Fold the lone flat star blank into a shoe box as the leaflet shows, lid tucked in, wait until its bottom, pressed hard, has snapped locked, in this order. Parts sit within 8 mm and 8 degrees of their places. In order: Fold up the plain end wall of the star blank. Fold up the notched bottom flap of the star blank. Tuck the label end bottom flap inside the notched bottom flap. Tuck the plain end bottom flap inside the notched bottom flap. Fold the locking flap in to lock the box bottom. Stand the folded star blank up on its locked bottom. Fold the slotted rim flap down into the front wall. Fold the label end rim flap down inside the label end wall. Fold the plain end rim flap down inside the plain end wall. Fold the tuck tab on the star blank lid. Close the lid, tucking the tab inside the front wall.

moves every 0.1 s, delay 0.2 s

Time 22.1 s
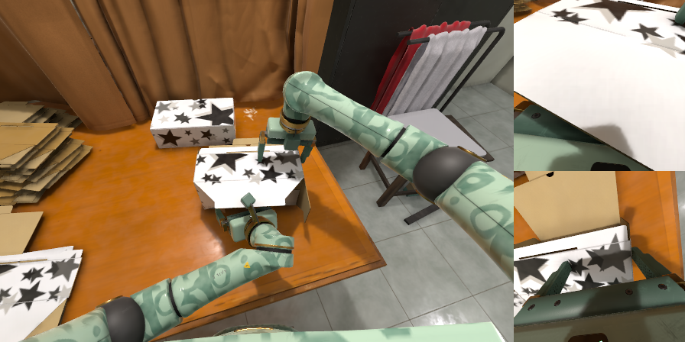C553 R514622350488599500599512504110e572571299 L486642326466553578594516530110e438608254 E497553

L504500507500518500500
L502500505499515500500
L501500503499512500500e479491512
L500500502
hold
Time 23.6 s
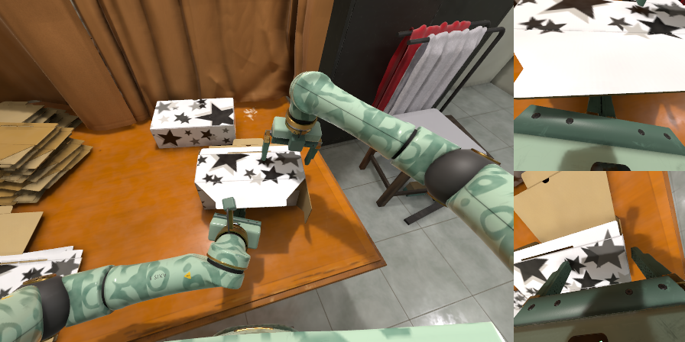C553 R517620347485599503598515490110e581572296 L487639318510560580598509481000e409600258 E497553

R505500489501517505500 L499490486495509496500
R504501489501517505500 L500491489496510498500
R504503489502517505500 L500492490497511500500
R504503489502517505500 L500492491498511501500
R504504489501517505500 L501492492498511501500
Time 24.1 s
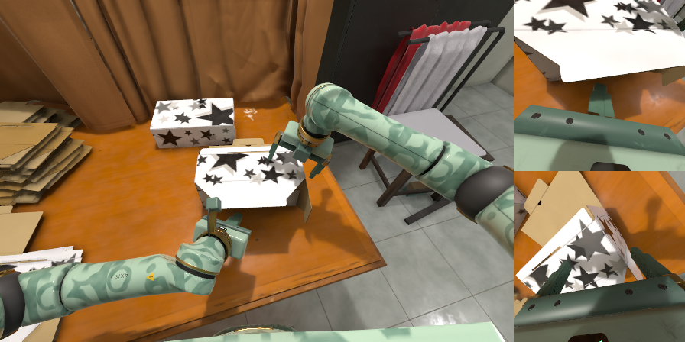C553 R520621342479597512588525459110e591575290 L486633310528565571593501463000e399594259 E497553

R503506488501517505500 L501492492498511501500
R501507489502516505500 L501491492498511501500e488484509
R499507494501510503500 L501490491498511501500e489484510
R498508499 L501491492498511502500e490485508
R497507500 L500491493498511502500e491484508
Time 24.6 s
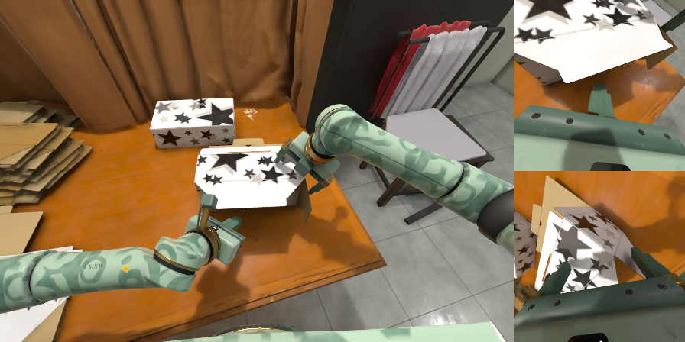C553 R522624336475594523568534435110e596579284 L486628305541568560582501443000e392586263 E497553

R498505500500500500500 L501490493498511501500
R499505499499503502500 L501490495498511501500
R498505498498505505500 L501490496498511501500
R497506497498506509500 L500490497497511502500
R496506497498506511500 L500488499498510502500
